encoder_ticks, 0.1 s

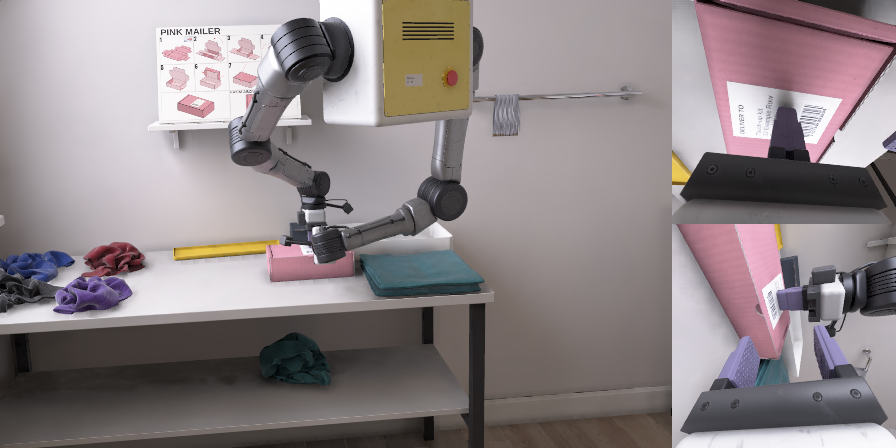R joints 6 5 -74 83 -68 -102 13, 330 -28 114, 83 -52 -21, 18 -11 98, 66. L joints 57 -6 -105 59 65 -65 -47, 451 -105 84, 0 0 -100, -85 53 0, 0. Torso joints 554. Base. Camera -1222 1207 591, 75 -63 -21, -64 -76 -3
2117,2104,1208,2988,1277,887,2197,66,2700,1984,851,2721,2791,1308,1511,0,554,0,0,2048

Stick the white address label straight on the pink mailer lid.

2117,2103,1207,2987,1277,886,2197,66,2691,1977,851,2701,2790,1316,1501,0,554,0,0,2048
